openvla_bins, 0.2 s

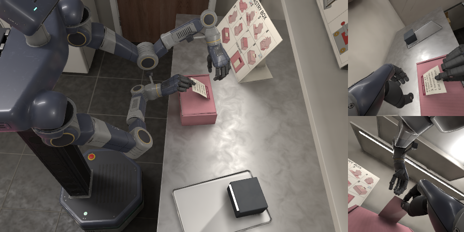R 81 -138 1272, 93 12 34, 35 -48 -80, 0, tips 16 42 124, 17 52 125, 6 45 63, -10 43 56, -22 42 51. L 172 -184 1261, -3 54 84, -48 -75 47, 33, tips 15 -23 124, 21 -71 125, 4 -71 125, -12 -72 121, -28 -74 109. Base. Camera 1130, 2 -55 -83

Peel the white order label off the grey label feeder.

122 133 135 128 128 128 0 128 128 128 128 128 128 128 128 128 128 128 128 128 128 128 121 138 133 128 128 128 90 128 128 128 128 128 128 128 128 128 128 128 128 128 128 128 128 128 128
